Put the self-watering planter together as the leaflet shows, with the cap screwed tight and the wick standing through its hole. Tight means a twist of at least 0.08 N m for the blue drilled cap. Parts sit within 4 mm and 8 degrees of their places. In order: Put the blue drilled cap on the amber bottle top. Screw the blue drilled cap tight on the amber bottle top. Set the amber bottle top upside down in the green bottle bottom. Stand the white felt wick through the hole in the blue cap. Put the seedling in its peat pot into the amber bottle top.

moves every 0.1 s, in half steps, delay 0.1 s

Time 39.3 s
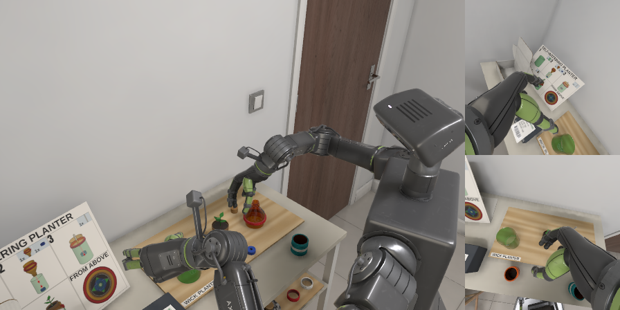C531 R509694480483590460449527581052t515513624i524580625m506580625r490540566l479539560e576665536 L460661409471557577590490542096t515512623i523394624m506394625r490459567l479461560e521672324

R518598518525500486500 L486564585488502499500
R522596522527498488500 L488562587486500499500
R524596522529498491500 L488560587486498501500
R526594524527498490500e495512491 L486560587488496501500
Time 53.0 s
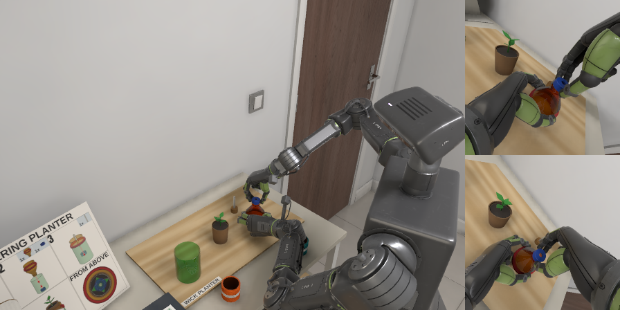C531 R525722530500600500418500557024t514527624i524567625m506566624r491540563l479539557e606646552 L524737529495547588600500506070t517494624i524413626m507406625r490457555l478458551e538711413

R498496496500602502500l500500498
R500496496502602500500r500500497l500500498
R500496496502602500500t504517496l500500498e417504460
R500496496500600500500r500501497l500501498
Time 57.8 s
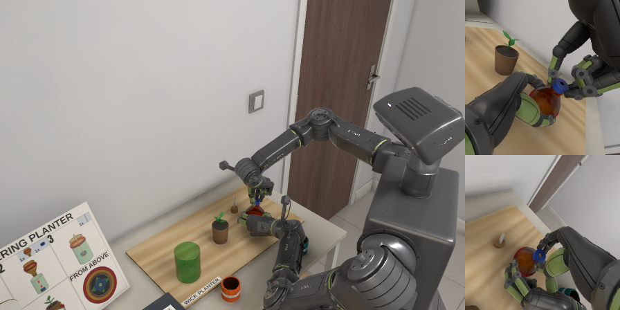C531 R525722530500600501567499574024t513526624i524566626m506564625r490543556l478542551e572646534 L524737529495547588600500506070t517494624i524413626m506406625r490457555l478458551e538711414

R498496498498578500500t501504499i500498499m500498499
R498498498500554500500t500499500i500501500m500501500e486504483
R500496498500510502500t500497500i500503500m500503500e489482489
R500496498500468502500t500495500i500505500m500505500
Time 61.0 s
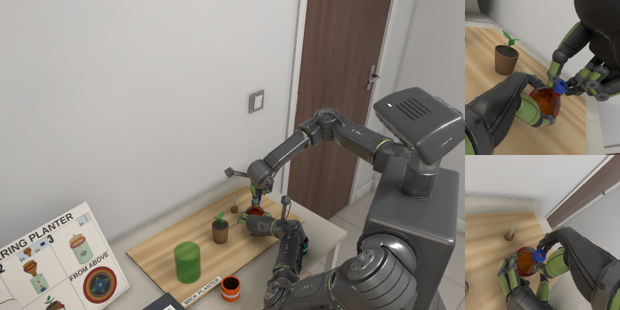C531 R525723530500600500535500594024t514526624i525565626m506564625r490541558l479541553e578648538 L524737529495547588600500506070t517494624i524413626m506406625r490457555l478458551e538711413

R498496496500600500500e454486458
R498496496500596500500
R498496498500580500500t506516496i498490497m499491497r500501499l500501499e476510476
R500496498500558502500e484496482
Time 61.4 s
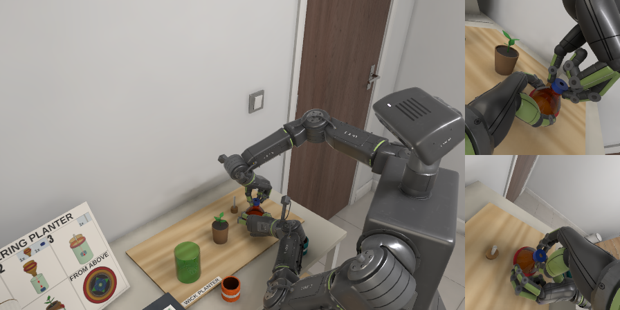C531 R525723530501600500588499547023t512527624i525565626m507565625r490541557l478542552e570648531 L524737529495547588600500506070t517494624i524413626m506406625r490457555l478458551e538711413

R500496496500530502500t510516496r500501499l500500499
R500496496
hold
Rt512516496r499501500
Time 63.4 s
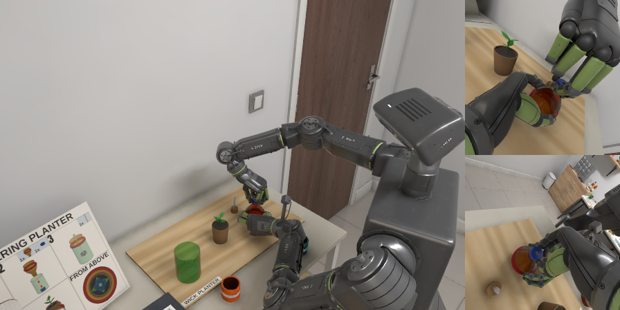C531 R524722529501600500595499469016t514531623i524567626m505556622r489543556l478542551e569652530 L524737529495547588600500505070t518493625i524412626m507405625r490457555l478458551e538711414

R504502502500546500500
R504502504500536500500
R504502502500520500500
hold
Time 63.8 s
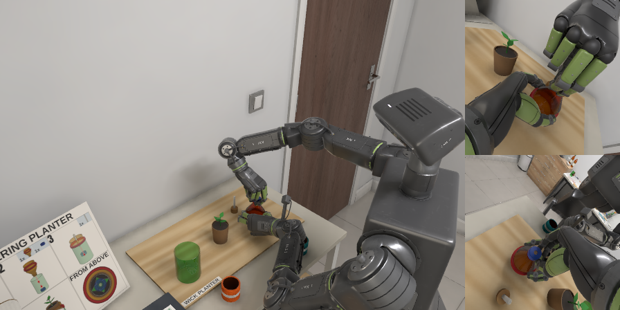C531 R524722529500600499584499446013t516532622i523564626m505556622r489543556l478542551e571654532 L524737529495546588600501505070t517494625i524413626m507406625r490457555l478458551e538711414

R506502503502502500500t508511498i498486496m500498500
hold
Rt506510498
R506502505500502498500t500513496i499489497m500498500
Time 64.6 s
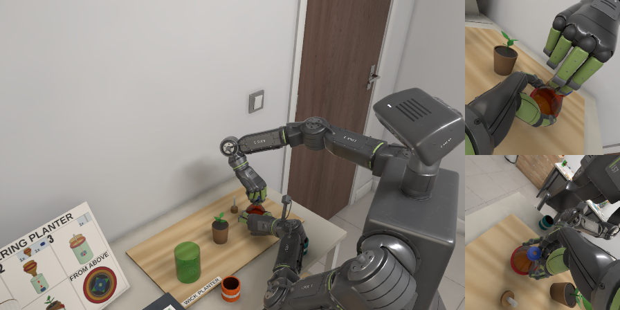C531 R524722530500600500569500428003t511539622i523561626m505552622r489543556l478542551e573654534 L524737529495546588600501506070t518494625i524413626m507406625r490457555l478458551e538711414

R506502503500544500500i499488496 Lt498489500
R506502503500534500500t505508498i499489497m500499500
R504502502500520500500t506504500i499491498m500500501
Rt506501501i499493499m501501501
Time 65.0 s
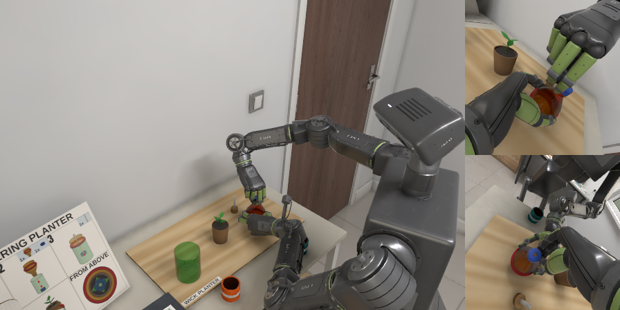C531 R524722530500600499553499415001t510539622i525560626m505552623r489543556l478542551e577655538 L524737529495547588600501506070t517494625i524413626m507406625r490457555l478458551e538711414

Rt506499501i499494498m501502501l501500501
Rt506498501i499495498m500503501r500499502l501499502
R506502503502502500500t506497501m500503501r500499503l501499503
R506502503502516500500t506497501i499496499r500499504l501499503
R506502503502530498500t506497501r500499504l501499503
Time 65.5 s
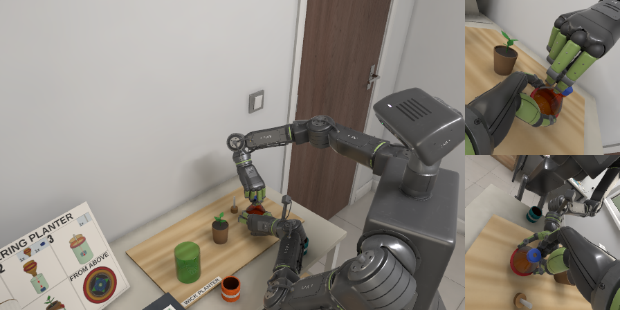C531 R524722530500600499551500414005t510537623i525559626m506555624r490542558l478541553e579654539 L524737529495546588600500505070t518495625i524413626m507407625r490457555l478458551e538711414

R506504503500536498500t506497501l500499503e525498516
R506504503500534500500r500499503
R506502503500522500500t505496502i499499500l500500502
R506502503t505496502
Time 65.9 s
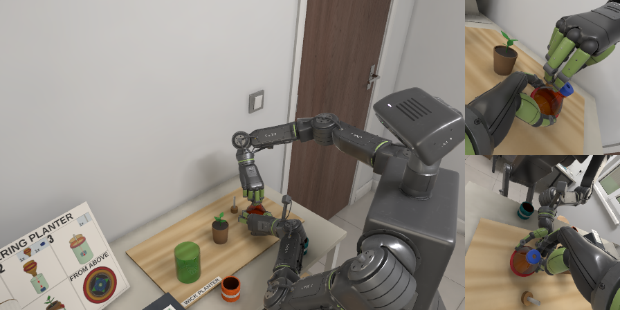C531 R524722530500600500529500404005t510537622i524557625m506556625r490541563l478540556e583653542 L524737529495546588600501505070t518495625i525413626m507407625r490457555l478458551e538711414

Ri500499500r500500501l501500501
Rt505497501
R506504501500504498500i500498499r500500501
R506504503500516498500l500500501
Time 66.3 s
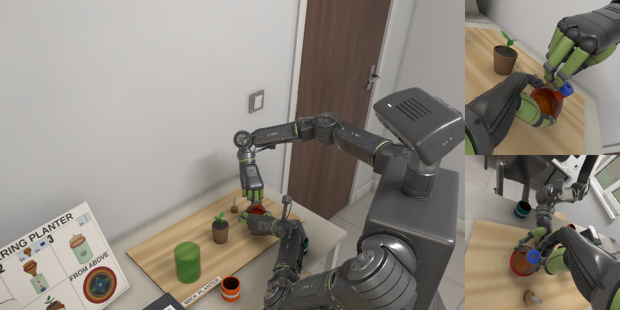C531 R524722530500600499527499404005t510536623i524557626m506556625r490541564l479540558e583654542 L524737529495546588600501505070t518495625i525413626m506407625r490457555l478458551e538711414

R508502503502530500500
R508502503502536500500i500499500
R508504503500534500500 Lt500488500i497503500m500505500
R506504503500522498500i500503500m500503500
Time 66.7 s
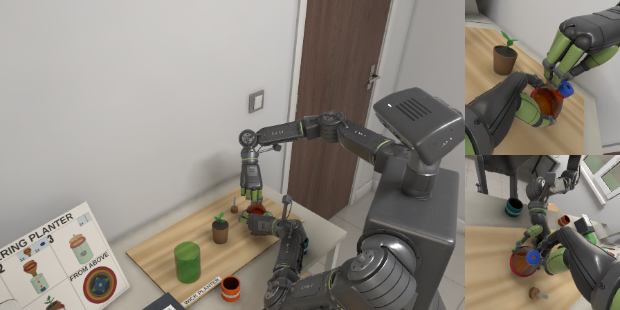C531 R524722530499600500504500400004t510537622i524556625m506556625r490541564l478540558e590653546 L524737529495546588600501505070t517495625i526414626m506408625r490457555l478458551e538711414

R506504501500510498500
hold
Rt506496502m500502500r500500502l501500501
R508504503500502500500t507495503m500501501
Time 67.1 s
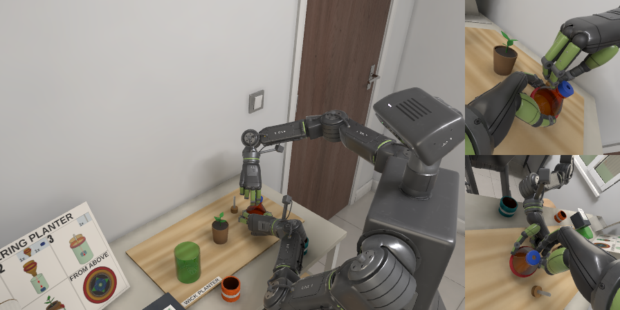C531 R523722530500600499500499400006t510538622i524559625m506559625r490541565l478540559e590653546 L524737529495546588600501505070t517496625i525414626m506407625r490457555l478458551e538711414

R508504503500516500500t508495503
R510504501500530498500t509494503
R510504501500536498500t510493502 Lt502488500
R510504501500534498500t511493502
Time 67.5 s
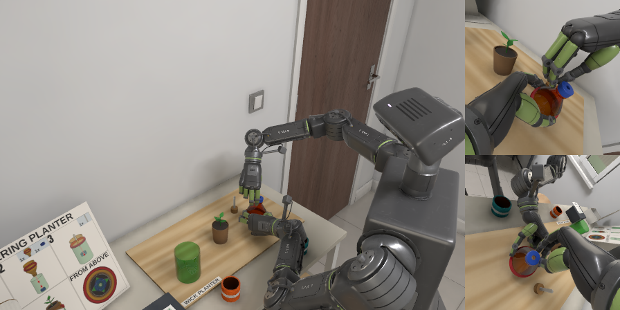C531 R523722530499600499479499402007t511537624i524559625m506560626r490541566l479540559e595652548 L525737529495546589600501505070t516496625i526414626m506408625r490457555l478458551e538711414

R510504501500522500500t512493502
Rt512492502 Lt504487500
R510506501500502498500t513492502
Rt513491502
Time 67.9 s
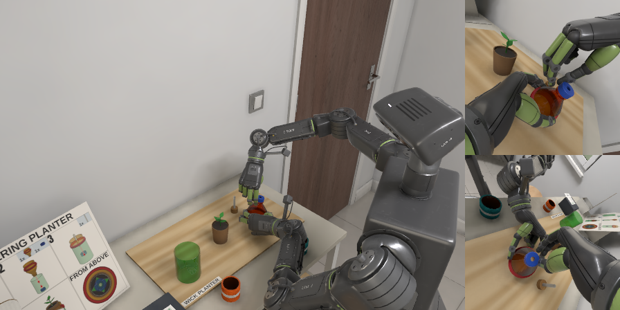C531 R523722530499600499473499404008t512537624i524559625m506560626r490541566l479540559e598652549 L525736529495546589600502505070t516496625i526414626m506409625r490457555l478458551e538711414

R512506501500502498500 Lt506487500i495502500
R512504501500512498500t513491502
R512506501500526498500t513491501
R514506501500542498500t513490501
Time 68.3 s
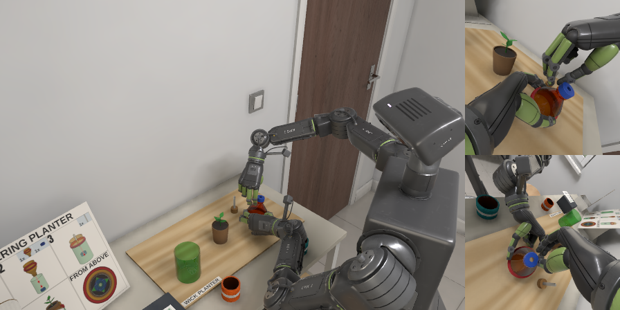C531 R523722530499600499464499407008t514536624i524559625m506560626r490541566l479540559e600652550 L525736530495546589600502504070t516497624i526415626m506409625r490457555l478458551e538711414

R514506501500550498500e543484514 Le498500498
R514506499500546498500t512490502
R514506499500536498500t512489502
hold
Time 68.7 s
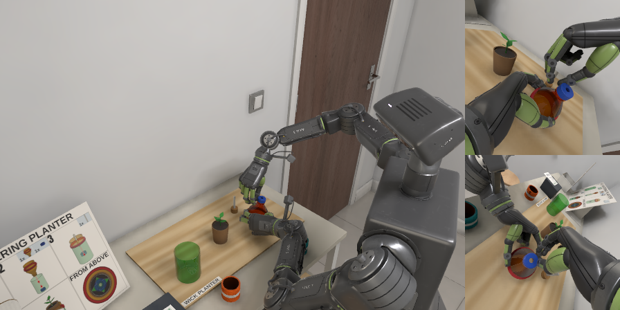C531 R523722531499600500436499423008t515536624i524559625m506560626r490541566l479540559e607648552 L525736529495546589600503504070t514498624i526416625m506410626r490457555l478458551e538711414

R512506497498506498500t512488502
hold
Rt511487503
hold
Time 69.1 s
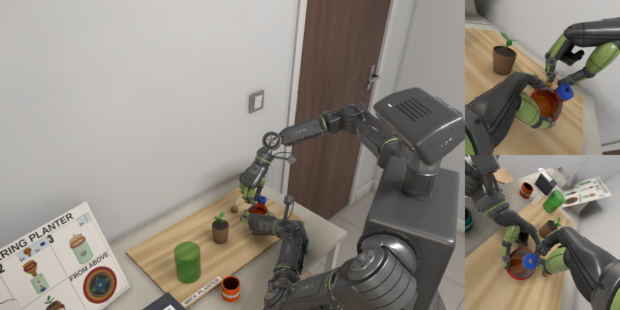C531 R523722531499600499435499424009t516535624i524559625m506560626r490541566l479540559e607648552 L526736529496546589600502504070t514499624i526417625m506410626r490457555l478458551e538711414

R510506499
R508506501t511488502
R502506500
R498506502t510482501i500506501m500505500
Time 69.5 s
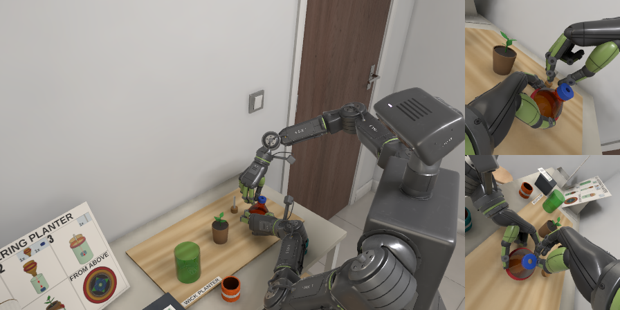C531 R522722531499600499435499424010t518534625i524559625m506560626r490541566l479540559e606648552 L526737529496546589600502504071t515499624i525417626m506410626r490457555l478458551e538711414

R494504503t509468499i500518501m500517500
R491502505t507460496i500521500m500522500
R493502505t505461495i500516499
R493502505t504470494 Lt506483500
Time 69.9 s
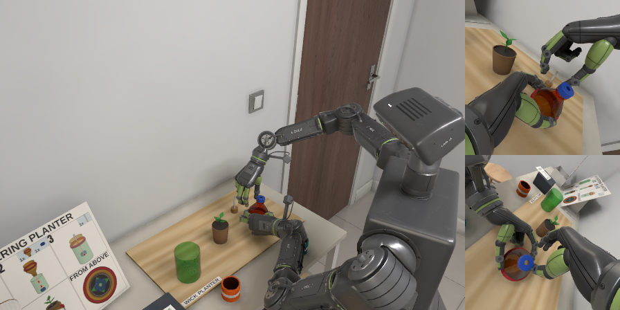C531 R519723533500600499434499425065t525499623i524579625m506580626r490541566l479540559e603649551 L524738529494547588600501506070t521496625i523413625m505408626r490457555l478458551e538711413

R490496499502500500500t494504501i500503500 Lt499487500i498504500m501504499
R494496497t491517503
Rt492518504 Lt497490500m502506499
R500498498t496511501
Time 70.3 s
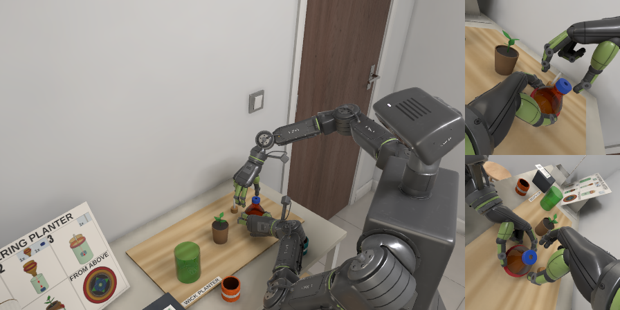C531 R518722533500600500434500425061t517506624i524582625m506582626r490541566l479540559e602649551 L524738529495547588600500506069t520494625i523412625m505407625r490457555l478458551e538711413

hold
Lt498490500
hold
hold
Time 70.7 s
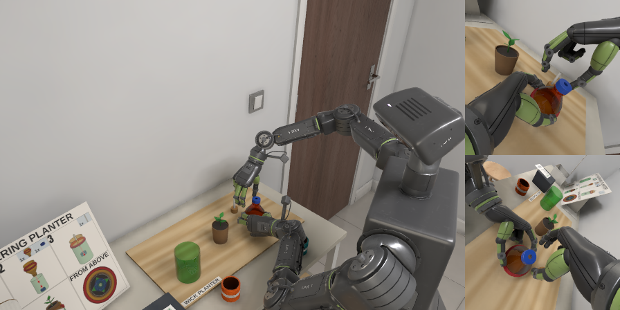C531 R518722533500600500434500424057t515511624i524582625m506582626r490541566l479540559e602649551 L524737529495547588600500506069t519494625i523412625m505407625r490457555l478458551e538711413

Lt497490500i499505500
hold
hold
hold
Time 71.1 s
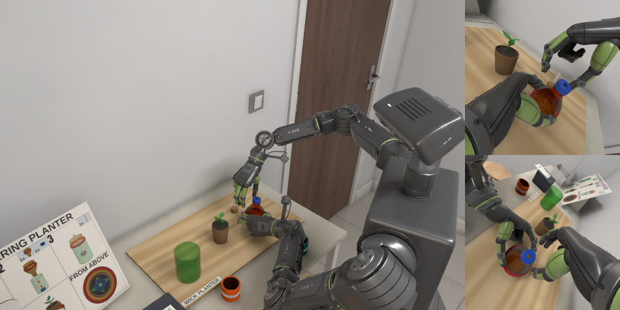C531 R518722533500600500434500424056t515511624i524582625m506582626r490541566l479540559e602649551 L524737529495547588600500506069t518494625i523413625m505407625r490457555l478458551e538711413

hold
hold
hold
hold
Lt497490500m502505500
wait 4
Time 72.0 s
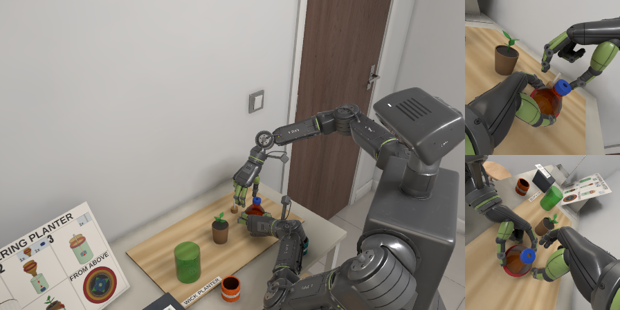C531 R518722533500600500434500424056t515511624i524582625m506582626r490541566l479540559e602649551 L524737529495547588600500506069t517494625i523413625m506407625r490457555l478458551e538711413

R504498496 Lt498495500i499502500m501503500
R511498495 Lt500499500i501500500m499500500
R517496493 Lt500502500i500498500m500498500
R521496492 Lt500504500i500496500m500496500
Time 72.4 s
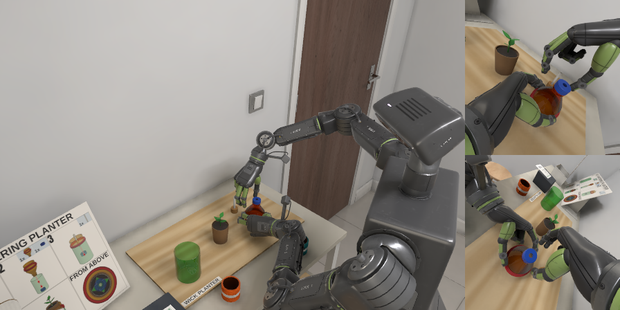C531 R520722532500600500434500424056t515511624i524582625m506582626r490541566l479540559e604649551 L524737529495547588600500506071t518495625i524412625m506406625r490457555l478458551e538711413

R525496490 Lt499509500i499489500m500492500r500501502l500501501
R525496490 Lt497510500i500490500r500504504l501502505
R519498492 Lt497508499i500494500m500499500r500501505l500501504
R512498495500498500500 Lt498502500i500499500m500503500r500501503l501502504
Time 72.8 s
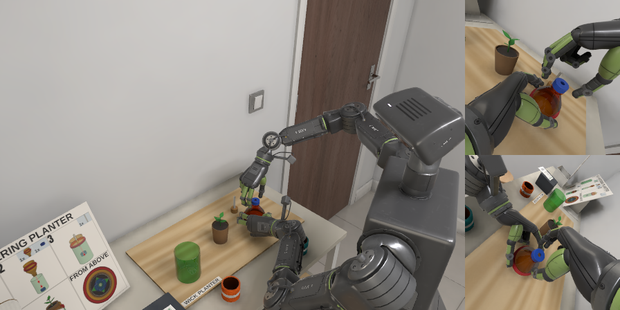C531 R524722531500600500434500425056t515511624i524582625m506582626r490541566l479540559e608648553 L524738529495547588600500506091t516505625i523401625m506399625r490460559l478460554e538711413

R506496497500480500500 Lt499499500i500501500r500499505l500501504
R502496496500456500500 Ll501501504
R500498496500428498500 Ll500499503
R500498498500410498500 Lr500500502l500500502
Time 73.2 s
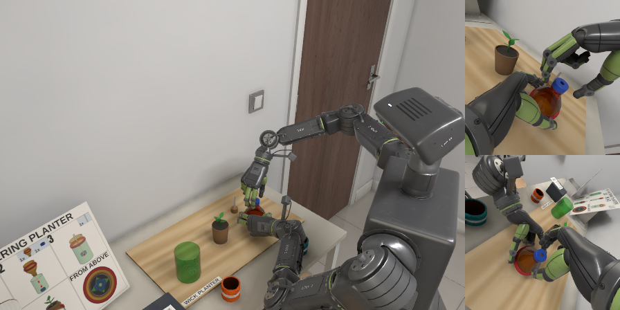C531 R525722531500600500461500408056t515511624i524582625m506582626r490541566l479540559e602651551 L524738529495547588600500506088t515505625i523402625m506402625r490459564l479461559e538711413

R500498498500400500500 Ll500500501
R500498496500398500500 Lt500495500i500506500m500506500r500501502
R500496496500398498500 Lt500489500i500512500m500512500
R502496496502400498500 Lt500489500i500511500m500512500
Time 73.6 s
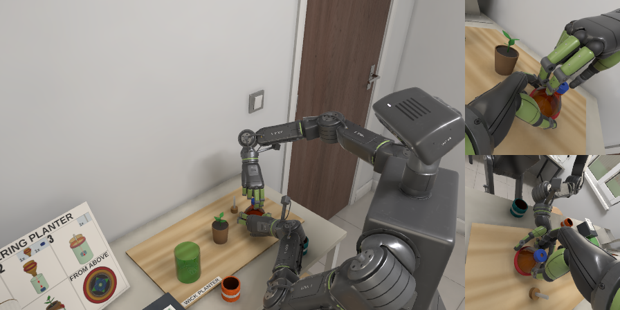C531 R525722531500600499535499406056t515511624i524582625m506582626r490541566l479540559e583654542 L524738529495547588600500506079t515501625i523408626m506406625r490460566l478461560e538711413

R502498498502400498500 Lt500502500i500511500m500499500
R502498498502398500500 Lt500497501i500498500m500501500r500500499
R500496498502398500500e453488460 Lt500491501i500498500m500503500r500500498l501499498
R500496498502398498500 Lt500484501i500499500m500506500r500500497e498496504
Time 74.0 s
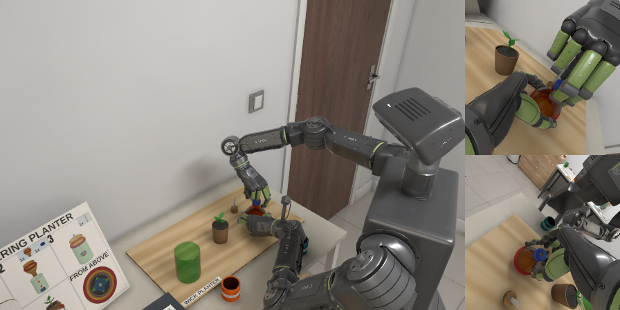C531 R525722531500600499590500456056t515511624i524582625m506582626r490541566l479540559e571653532 L524738529495547588600500506076t516500625i524412626m506407625r490460565l479461559e538712413

R500496498502398498500 Lt499487500i500504500r500500497l501500497
R500496498502400500500 Lt498490500m500507499r500500497l500500497
R500500498500398500500 Lt499491500i500504500m500508499r500500497
R500496498500404500500 Lt499490500i500505500m500508499r500500497l500500498
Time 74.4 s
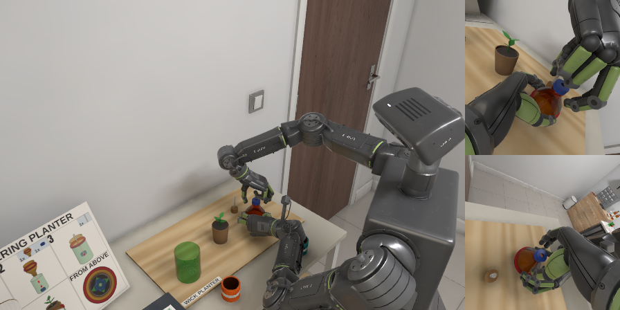C531 R525722531500600500595500531056t515511624i524582625m506582626r490541566l479540559e569647531 L524737529495547588600500506070t517496625i524413625m506408625r490460562l479460556e538711414

R500496496500420498500 Lm500508500r500500497l501499498
R500498498500444500500 Lt498489500l501499498
R500498498500470500500 Lr500499497l500499498
hold
